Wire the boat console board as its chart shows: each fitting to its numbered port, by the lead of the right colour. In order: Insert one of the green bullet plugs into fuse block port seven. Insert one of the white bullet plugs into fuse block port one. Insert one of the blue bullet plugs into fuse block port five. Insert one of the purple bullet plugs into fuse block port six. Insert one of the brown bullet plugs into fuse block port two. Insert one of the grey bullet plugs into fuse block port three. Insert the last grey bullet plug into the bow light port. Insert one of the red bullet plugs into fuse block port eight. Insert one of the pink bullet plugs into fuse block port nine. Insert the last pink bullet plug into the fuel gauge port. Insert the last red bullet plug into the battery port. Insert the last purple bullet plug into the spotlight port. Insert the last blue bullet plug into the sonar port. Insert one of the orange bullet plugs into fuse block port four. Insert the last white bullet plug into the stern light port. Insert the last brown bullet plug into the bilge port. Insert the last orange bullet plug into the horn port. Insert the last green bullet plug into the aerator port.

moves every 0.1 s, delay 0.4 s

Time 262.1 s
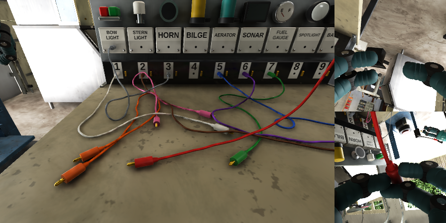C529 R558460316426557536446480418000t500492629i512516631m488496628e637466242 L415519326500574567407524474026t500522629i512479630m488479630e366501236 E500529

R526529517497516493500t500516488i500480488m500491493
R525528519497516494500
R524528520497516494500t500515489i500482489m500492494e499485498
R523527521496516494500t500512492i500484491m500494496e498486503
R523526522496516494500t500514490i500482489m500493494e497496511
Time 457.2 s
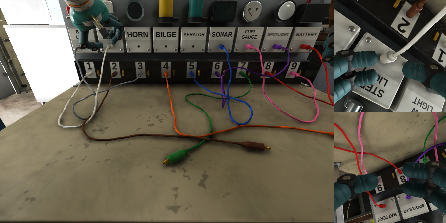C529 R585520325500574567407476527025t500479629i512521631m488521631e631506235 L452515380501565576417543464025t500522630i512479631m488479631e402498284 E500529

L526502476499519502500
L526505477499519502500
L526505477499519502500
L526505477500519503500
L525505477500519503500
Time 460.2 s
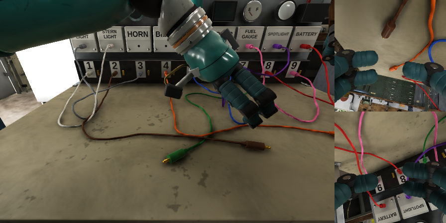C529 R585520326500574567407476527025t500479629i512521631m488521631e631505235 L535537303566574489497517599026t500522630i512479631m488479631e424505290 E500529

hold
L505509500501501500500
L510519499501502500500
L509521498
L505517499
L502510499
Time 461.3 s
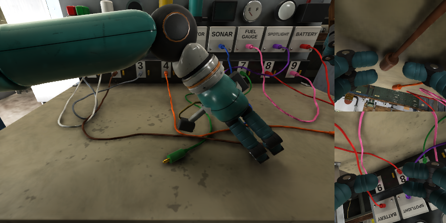C529 R585520326500574567407476527025t500479629i512521631m488521631e631505235 L540550301566574488500516599026t500522630i512480630m488479631e429512287 E500529

Lt500497500i500505501m500505500
Lt500497500m500505500
Lm500505500
Lt500497500i500505501m500505500
Lt500497500i500505500m500505500
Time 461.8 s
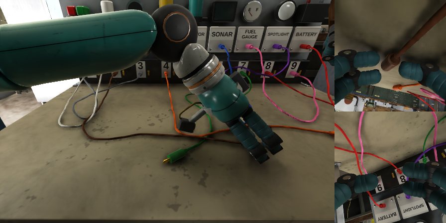C529 R585520326500574567407476527025t500479629i512521631m488521631e631505235 L540550301566574488500517599018t500517630i512481630m488484631e429512287 E500529

Lt500496500i500505500m500505500
Li500505500m500505500
Lt500501499i500505500m500505500
hold
Li500505500
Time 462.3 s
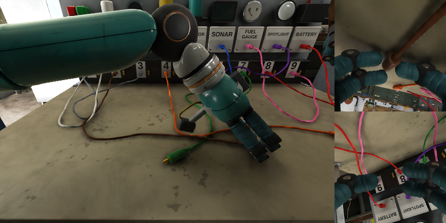C529 R585520326500574567407476527025t500479629i512521631m488521631e631505235 L540550301566574488500517599010t500514630i512484631m488490631e429512287 E500529

hold
Li500505500
Lt500499500i500500501
Lt500492496i500505498m500505497
Lt500486492i500510495m500510494
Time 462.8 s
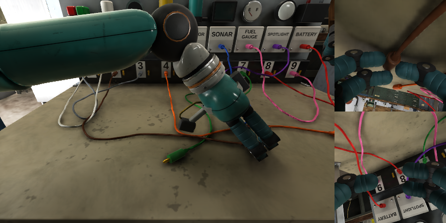C529 R585520326500574567407476527025t500479629i512521631m488521631e631505235 L540550301566574488500516599006t500514629i512487630m488496630e429512287 E500529

Lt500483489i500514492m500513491
L499503501t500485489
Lt500484489i500518491m500508495
hold
Lm500508495
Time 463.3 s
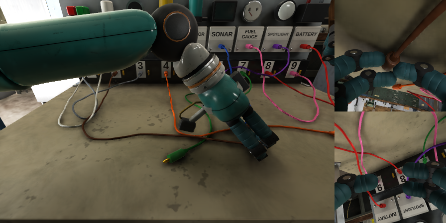C529 R585520326500574567407476527025t500479629i512521631m488521631e631505235 L540550301566574488500516599002t500512629i512487630m488500628e429512287 E500529

L499502500t500484489i500519490
hold
hold
L499501500
L499499500
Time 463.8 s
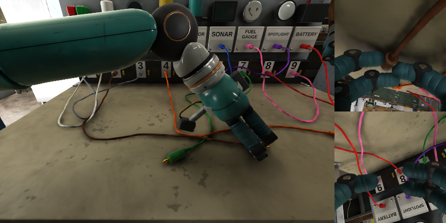C529 R585520326500574567407476527025t500479629i512521631m488521631e631505235 L540550301566574488500516599000t500511629i512486630m488503627e430512287 E500529

L499494500
L500486500t500485490i500519490
L500479500t500489493i500517491m500505496
L500476500t500493496i500514494m500502499
L500477500i500513494m500501499
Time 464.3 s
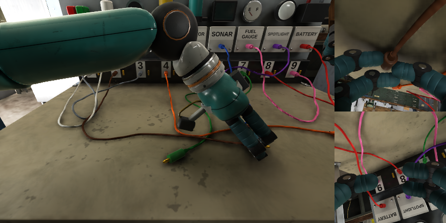C529 R585520326500574567407476527025t500479629i512521631m488521631e631505235 L539549301566574488500516599000t500510629i512486631m488504628e429512287 E500529

L500486500500501500500t500493496
Lm500502498
hold
hold
L494494509500497500500
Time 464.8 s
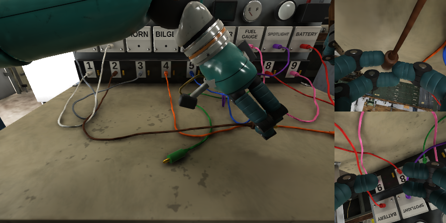C529 R585520326500574567407476527025t500479629i512521631m488521631e631505235 L539538301566574488500516599000t500511630i512487632m488503629e429507290 E500529

L487488519500494500500
L484485523499489500500
L484485523499484500500
L484485523499482500500
L484485522499482500500
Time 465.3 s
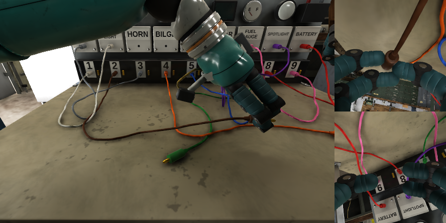C529 R585520326500574567407476527025t500479629i512521631m488521631e631505235 L538536304566574490497516599000t500511630i512487632m488503629e428506290 E500529

L485486521499482501500
L485485521500481500500
L486485520500481500500
L486486521499481500500
L486486521499482500500
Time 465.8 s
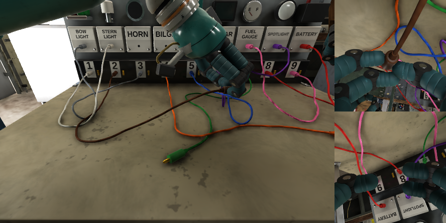C529 R585520326500574567407476527025t500479629i512521631m488521631e631505235 L530529315567574506471518594000t500511630i512487632m488503629e421502291 E500529

L485486522499481500500
L486486521499481500500
L486486521499482500500
L486487522500482500500
L485488522500481500500
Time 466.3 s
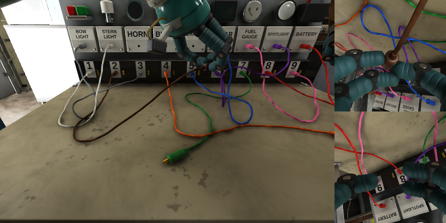C529 R585520326500574567407476527025t500479629i512521631m488521631e631505235 L521520328560574530438519576000t500511630i512487632m488503629e417498291 E500529

L485488522499481499500t500493496i500513493
L485489523499481499500
L486490523500481500500
L485492523500481500500
L484495524500482500500
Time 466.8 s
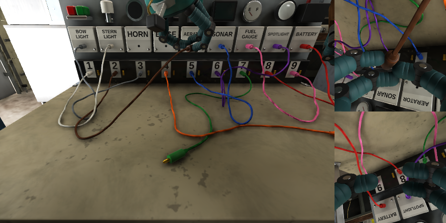C529 R585520326500574567407476527025t500479629i512521631m488521631e631505235 L512513341546575548416521549000t500511630i512487632m488503629e418494293 E500529

L485498524500482500500
L486503524499481499500
L487508524500481499500
L490512526500481499500
L494513529500482500500
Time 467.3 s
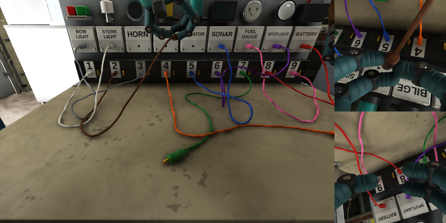C529 R585520326500574567407476527025t500479629i512521631m488521631e631505235 L504509354528575560404522517000t500511630i512487632m488503629e421491295 E500529

L497513534500487500500t500491495i500513492
L499513536500492500500t500490494i500514491m500504497
L499510531501496500500t500488492i500516490m500506496
L500507522t500486491i500517489m500507495
L500502512t500485489i500518488m500508493
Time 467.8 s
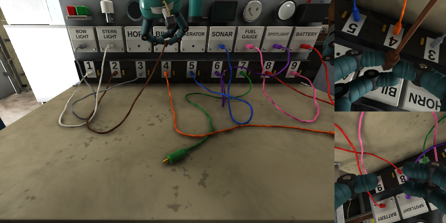C529 R585520326500574567407476527025t500479629i512521631m488521631e631505235 L498514369507575565404523484000t500511630i512487632m488503629e429491296 E500529

L500500504t500485490m500507494
Lt500489493i500515491m500504496
Lt500493495i500513492m500501498
hold
L500500503499499500500
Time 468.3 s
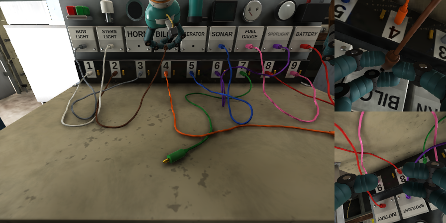C529 R585520326500574567407476527025t500479629i512521631m488521631e631505235 L498518381504575566405524479000t500511630i512487631m488504629e437489298 E500529

L500500506498498500500i500512493m500502498
L501500507498499500500
L500500507
L500499506
L500499504
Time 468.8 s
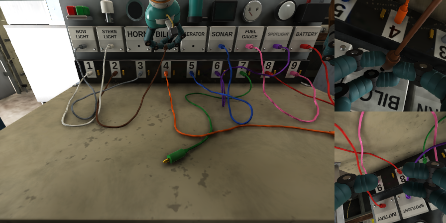C529 R585520326500574567407476527025t500479629i512521631m488521631e631505235 L498518382503576565405523478000t500511630i512487631m488503628e438489298 E500529

L500499504
L500499504t500490494i500513492m500504497
Lt500488493i500515491m500505496
Lt500486492i500516491m500506496
L499500502t500485490i500517489m500507494
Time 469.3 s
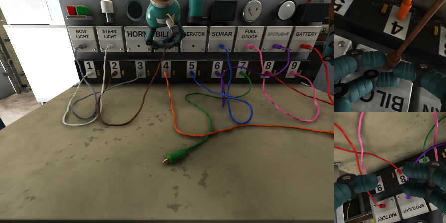C529 R585520326500574567407476527025t500479629i512521631m488521631e631505235 L498518385503577564405523477000t500511630i512488631m488503628e441487298 E500529

Lt500483489i500518488m500508493
L499500501t500483488i500519488m500509493
L499500494
L500501488e490501499
L500501490t500486491i500517490m500506495e492500499
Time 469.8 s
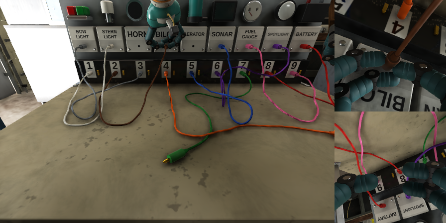C529 R585520326500574567407476527025t500479629i512521631m488521631e631505235 L498518385503577564405523477000t500511630i512488631m488503628e442487298 E500529

Lt500489494i500515492m500504497
L500501499499500500500t500492496i500513493m500501498
L500500500
hold
L500500502501500500500
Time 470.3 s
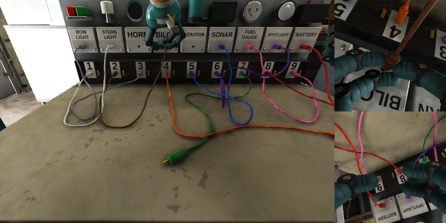C529 R585520326500574567407476527025t500479629i512521631m488521631e631506235 L498518382503576565405523477000t500511630i512487631m488504628e439488298 E500529

L500500505502501500500
L500500506502501500500
L500500506
L501500506
L501499505
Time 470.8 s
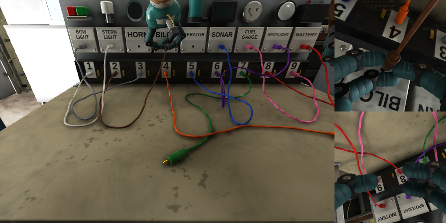C529 R585520325500574567407476527025t500479629i512521631m488521631e631506235 L498518382503576565405523477000t500511631i512488631m488503629e439488298 E500529

L500498505
L500498506t500490494i500514492m500504497
Lt500488493i500515491m500505496
Lt500487491i500516490m500506495
Lt500485490i500518489m500508494
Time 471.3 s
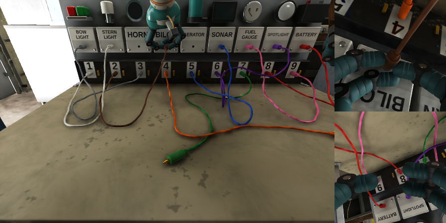C529 R585520325500574567407476527025t500479629i512521631m488521631e631506235 L498518385504575566405524478000t500511631i512488631m488503629e440487298 E500529

Lt500483488i500519488m500509493
Li500520487
L500499504
L500499505i500518488
L500499504t500491495i500510495m500504497
L500500502t500501500i500501500m500499500
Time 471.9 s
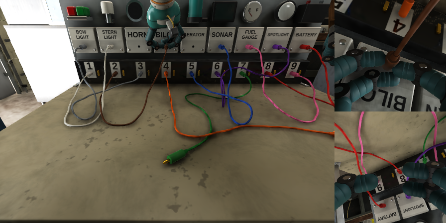C529 R585520326500574567407476527025t500479629i512521631m488521631e631506235 L498518386504575566405524479000t500511630i512488631m488504629e441487298 E500529

L499500501t500502500i500499500m500498500
Lt500503500i500497500m500496500
L500500498502497498500t500504500i500495500m500495500
L500501495504494495500t500504500i500493500m500486502
L499503492505492493500i500497500m500483502
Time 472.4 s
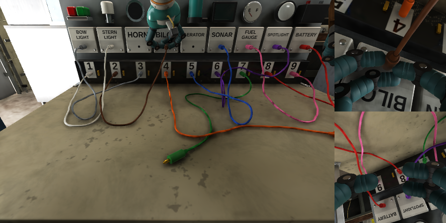C529 R585520326500574567407476527025t500479629i512521631m488521631e631506235 L498518386504575566405524479000t500511630i512488631m488504629e441487298 E500529

L499502491506491492500t500498499i500502499m500490502
L500502491507491492500t500492499i500506499m500503501
L500502492506491493500m500504500
L500502494504493495500i500505500m500505500
Lt500496500i500505500m500504500
